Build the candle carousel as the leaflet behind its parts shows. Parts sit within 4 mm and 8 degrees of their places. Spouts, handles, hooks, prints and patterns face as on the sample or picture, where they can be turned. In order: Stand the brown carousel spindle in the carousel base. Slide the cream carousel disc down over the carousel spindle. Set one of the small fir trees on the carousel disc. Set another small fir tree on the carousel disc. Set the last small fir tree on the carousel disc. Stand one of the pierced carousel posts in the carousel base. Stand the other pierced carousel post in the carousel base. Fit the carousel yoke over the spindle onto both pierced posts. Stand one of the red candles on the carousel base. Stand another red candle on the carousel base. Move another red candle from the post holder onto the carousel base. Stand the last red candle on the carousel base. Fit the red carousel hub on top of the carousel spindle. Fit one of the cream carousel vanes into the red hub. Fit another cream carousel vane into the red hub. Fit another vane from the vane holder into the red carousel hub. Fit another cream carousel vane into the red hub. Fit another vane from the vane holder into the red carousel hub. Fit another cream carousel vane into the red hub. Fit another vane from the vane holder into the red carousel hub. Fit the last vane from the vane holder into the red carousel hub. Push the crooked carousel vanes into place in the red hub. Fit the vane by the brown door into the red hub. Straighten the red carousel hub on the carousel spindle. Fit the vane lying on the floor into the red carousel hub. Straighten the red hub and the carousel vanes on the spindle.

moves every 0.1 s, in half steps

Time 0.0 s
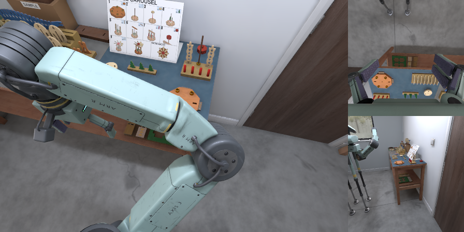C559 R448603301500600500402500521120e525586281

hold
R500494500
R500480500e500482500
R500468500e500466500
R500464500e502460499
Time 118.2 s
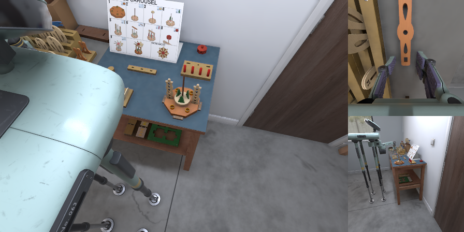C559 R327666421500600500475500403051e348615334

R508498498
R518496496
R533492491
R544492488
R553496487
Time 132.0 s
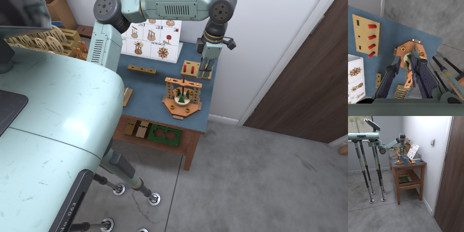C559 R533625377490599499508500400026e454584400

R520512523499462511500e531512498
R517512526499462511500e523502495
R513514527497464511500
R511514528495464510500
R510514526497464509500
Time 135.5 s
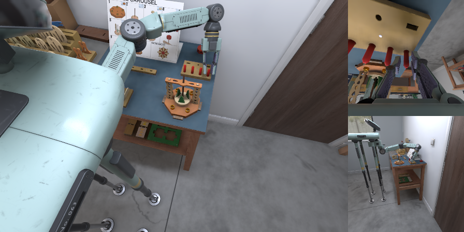C559 R548658410501585447600500501026e466607406

R500506500
hold
hold
R500500500500500500481
hold
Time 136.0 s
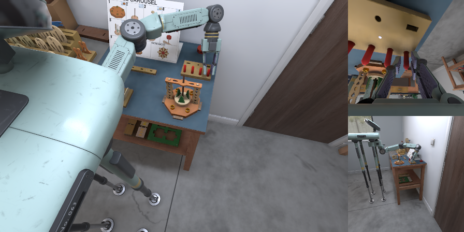C559 R548658410501585447600500501022e465607406

hold
hold
hold
hold
hold
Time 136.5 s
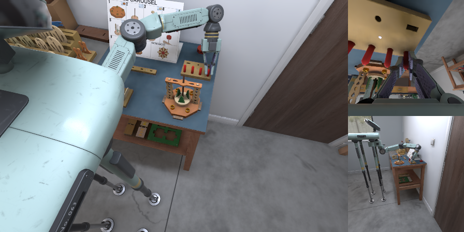C559 R548658410501585447600500501012e465607406

hold
hold
hold
R500488500
R497474499
R484458490
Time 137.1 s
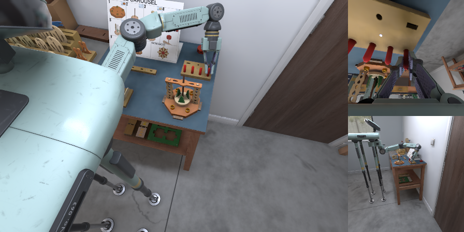C559 R548656410501585447600500501011e465606406

R468452479
R442460464498500501500
R421476450
R408486443
R407486440
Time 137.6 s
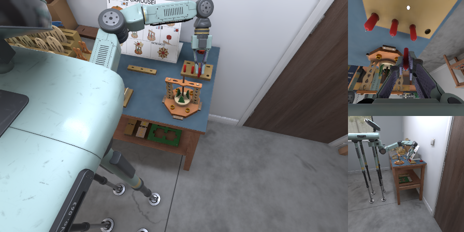C559 R533647400501585447600500502011e445598407

R408488442e398486497
R410490443e402504496
R418496449e414508494
R434506458e434504492
R460516475e460504494
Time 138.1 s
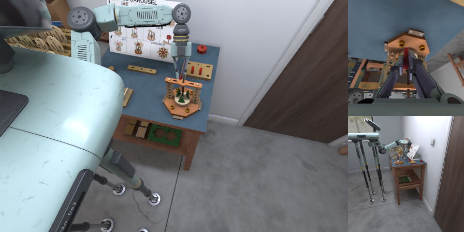C559 R511646386501585447600500501011e421596406

R486520490e485510500
R497516499
R500508500
R500504500502500499500
hold
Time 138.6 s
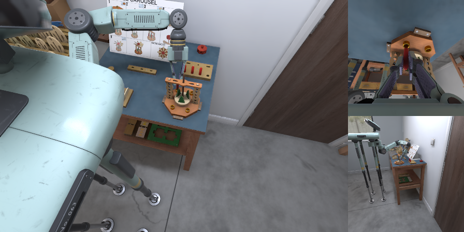C559 R509649385501585447600500501011e419598406

hold
hold
R501506504494500502500
R502514506490500503500
R502516506
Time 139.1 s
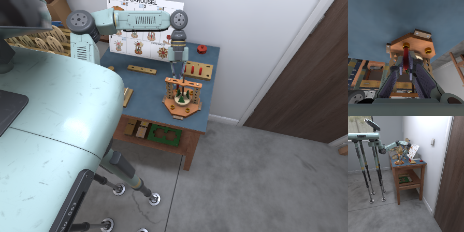C559 R509651386500583444600501501011e420600407

R501514502
R500514500
R500520500
R501522502
R501522502500500500500
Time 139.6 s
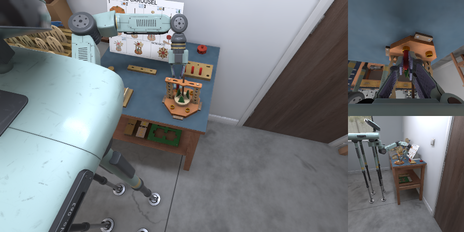C559 R509654385500582443600501501011e420602407

R501518502
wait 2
R501508502
R501502502
R501500502
R501500502502500499511
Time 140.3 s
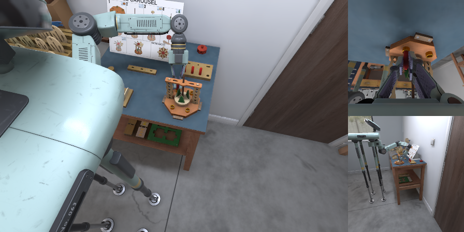C559 R509654386499582443600501501011e420602407

hold
hold
hold
hold
hold
R500488500
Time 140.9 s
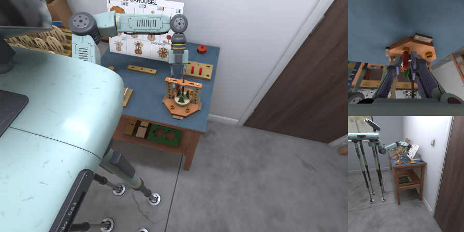C559 R509654386500582443600501501023e420602407

R500472500
R500454500
R503442503500500500503
R521446519
R541458537500500500500
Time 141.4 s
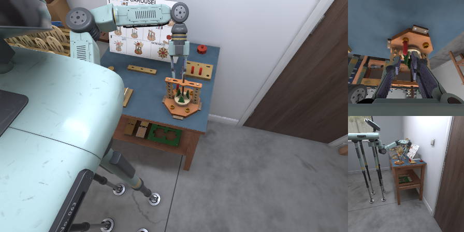C559 R511643387500583444600501501026e422597406

R563480558502500499500
R577500570504500499500
R583508576504500499500
R581512575504500501500
R571516565504500501500
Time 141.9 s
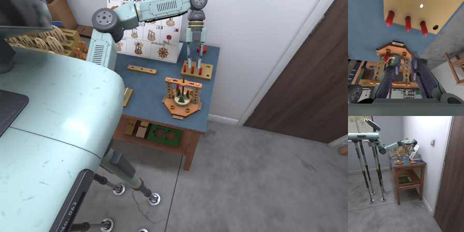C559 R530641405500584445600501501026e446599408

R561522552506500498500
R538526532
R515526514
R504520505
R501510502
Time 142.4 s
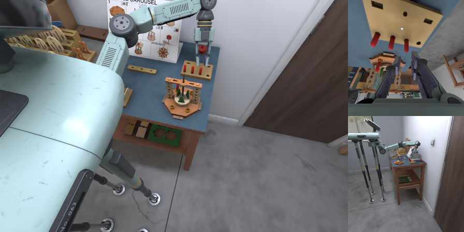C559 R539647413500585447600500501026e457603407

R500504500
hold
hold
hold
R500510500
R500522500
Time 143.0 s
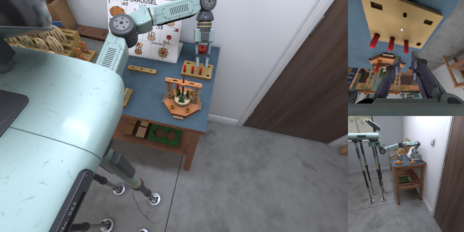C559 R539648413500585447600500501026e456604407

R500536500
R500542500
R500540500
R500530500
R500518500
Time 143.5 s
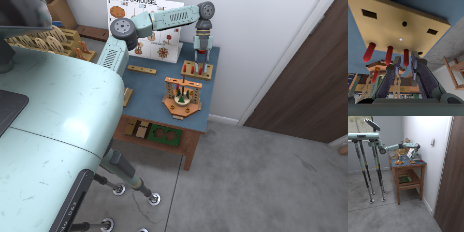C559 R539657413500585447600500501026e456608409

hold
hold
R500500500500500500481
hold
hold
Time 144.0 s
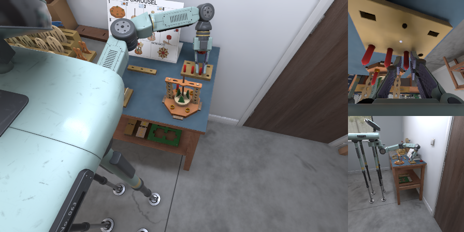C559 R539658413500585447600500501018e456608409

hold
hold
hold
hold
hold
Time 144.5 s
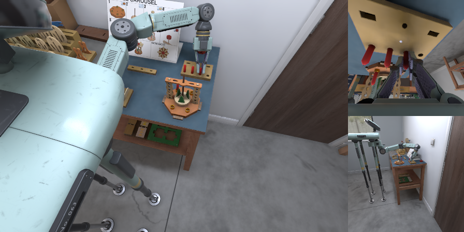C559 R539658413500585447600500501012e456608409

hold
hold
R500488500
R499474498
R495458485500502500500
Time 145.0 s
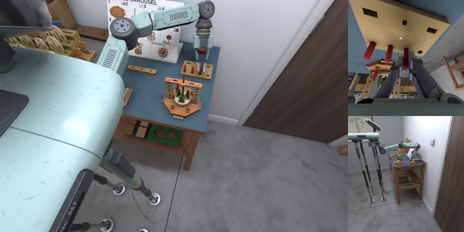C559 R538655412500585447600500501011e456607408

R488452468500508500500
R480460450500520500500
R475476437498530501500
R475488430498536501500
R474490431498538501500
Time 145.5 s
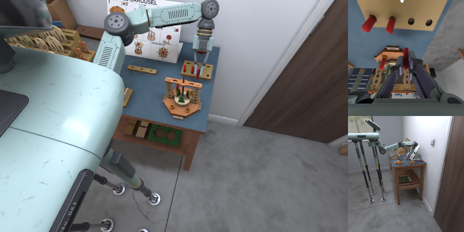C559 R533647397489585449598500478011e452602408

R473488429500538500500
R474490431500536500500
R478496438498532501500
R481506447498526501500
R487516466
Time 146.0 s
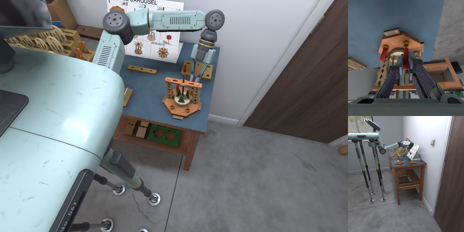C559 R527646381475585454587500452011e452600407

R496518487500504500500
R499516498
hold
hold
R500500500
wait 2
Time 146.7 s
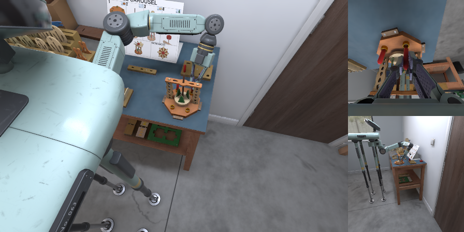C559 R527649380474585454587500451011e452601408

R500506500
R498512501502500499500
R498516501
R500514500
R500516500
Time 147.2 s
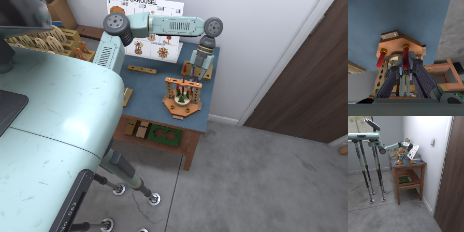C559 R526652380475585455587500451011e452602408

R500520500
R500522500
R500522500
R500516500
hold
hold
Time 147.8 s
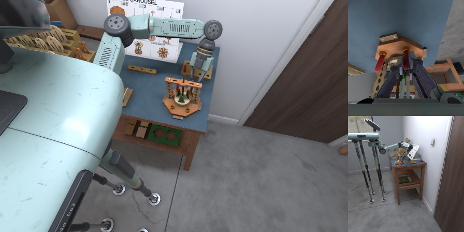C559 R526654380474585454587500451011e452604408

R500510500
R500502500
hold
R500500500502500499512
hold
hold
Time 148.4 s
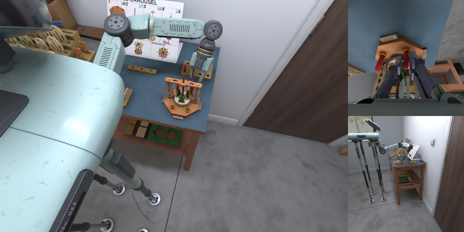C559 R527654380474586455587500451022e452603408

hold
R500500500
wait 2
R500488500
R500472500
R500452500
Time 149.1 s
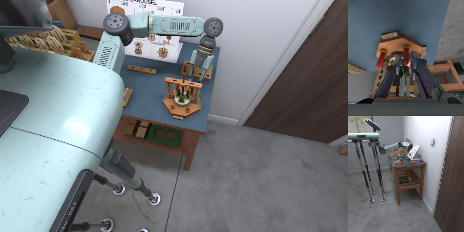C559 R526650380475586455587500451024e452602408

R503442501500502500503
R520450510498506501500
R535466518498512501500
R536486520500522500500
R526502515500532500500
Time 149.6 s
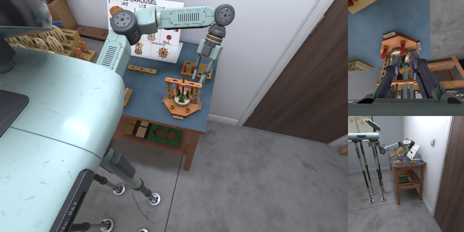C559 R533641384470585458581500441027e460599405

R518506509500538500500
R515506508500540500500e546492481
R514506510502540499500e541466472
R514504510502540499500e540456466
R514504510500540500500e540460466
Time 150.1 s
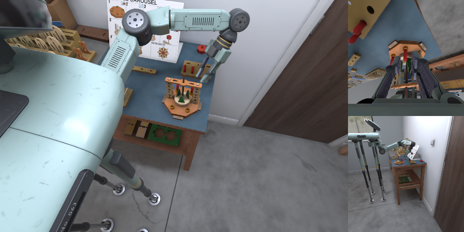C559 R537643386457585471555500417027e472595399

R516504510500538500500e538468467
R516504510500540500500e536472467
R516504510500540500500e533478471
R516502510502538499500e529480472
R516502512502538499500e526486475
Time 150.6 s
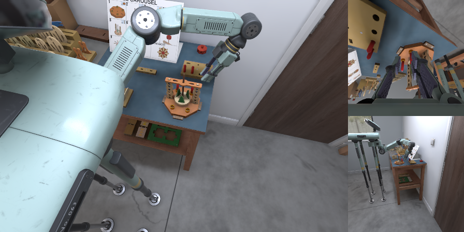C559 R541644389449585488523500403027e481588391

R516502510500540500500e522490478
R516502512500540500500e520494483
R516502512500538500500e515498487
R516502510500538500500e511500490
R514502510500538500500e510498491
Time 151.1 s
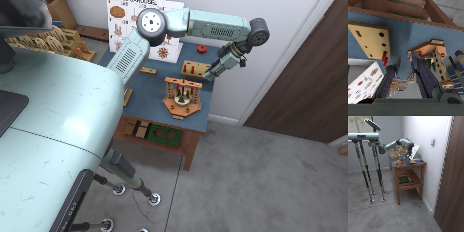C559 R545644392448585506487499401027e486587387

R516502510500540500500
R516500512502540499500
R518500511502540499500
R516500512500538500500
R516500512500538500500
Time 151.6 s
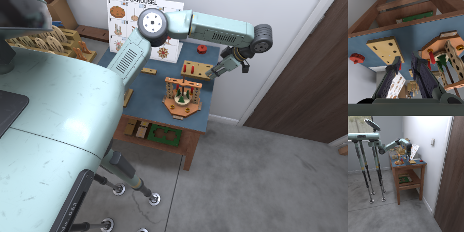C559 R549644395453585524453500412027e488586385

R516498512500540500500
R518498511500540500500
R516498512500538500500
R516498512500538500500
R516498512499538498500
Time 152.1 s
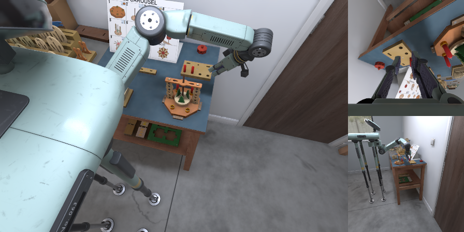C559 R554644398465585539425499434027e486584385

R518498509499540498500
R516498510500540500500
R516498512500538500500e485508518
R518498511500538500500e483512520
R518500511500538500500e482516523
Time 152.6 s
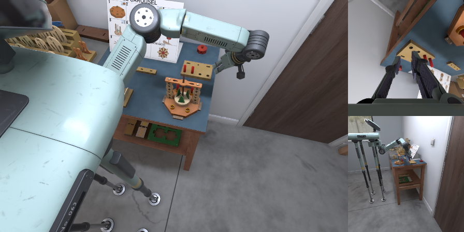C559 R558643401481585549407499464027e482584388

R518496509502538499500e480518523
R516496510500538500500e478514522
R516498510500534500500e480506515
R516498512500530500500e484512516
R518498509500522500500e492520515
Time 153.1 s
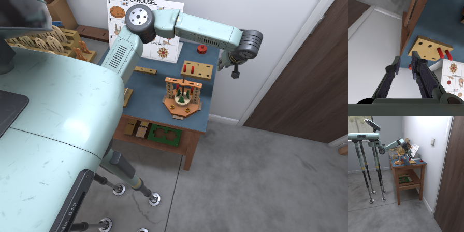C559 R563642403497585553400500494027e477588393

R516500510500514500500e499520511
R510500505e502512506
R503500503
hold
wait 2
B500504500
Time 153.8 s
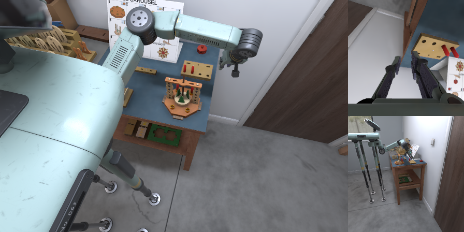C559 R564642404499585553400500498027e477590395

B500511500
B500520500
R498498501 B500527500
B500533500
B500537500
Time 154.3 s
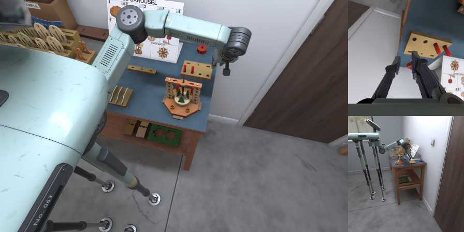C559 R554642407499585553400499498027e467590397

B500539500
B501539500
B501537500
B500533500
B500529500
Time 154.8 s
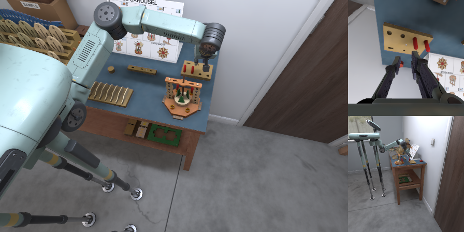C559 R535642412499585553400500498027e448590402

B500522500
B500515500
hold
hold
hold
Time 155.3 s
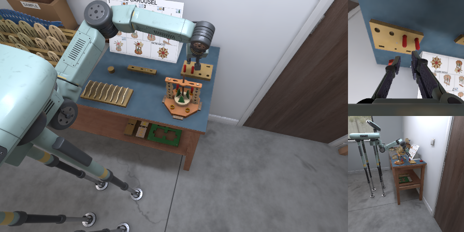C559 R528642414499585553400500498027e441590404

hold
hold
hold
hold
R502510499
R502518499
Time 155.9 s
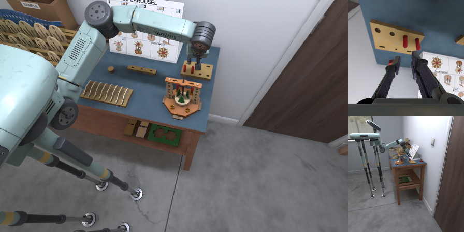C559 R528643414499585553400500498027e442591404

R502522499
R502520499
R500516500
R500508500
hold
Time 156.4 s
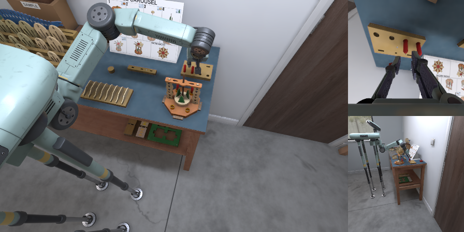C559 R529647414499585553400500498027e442592405

R500500500
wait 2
R501510502
R503522501
R503536501
R500542500
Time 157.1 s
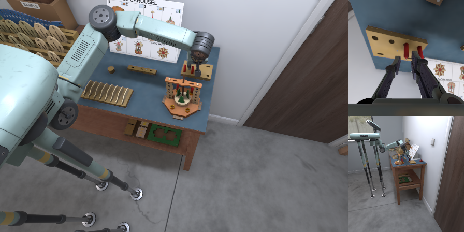C559 R529653414499585553400500498027e443594405

R498542501
R500530500
R502516499
R500508500
hold
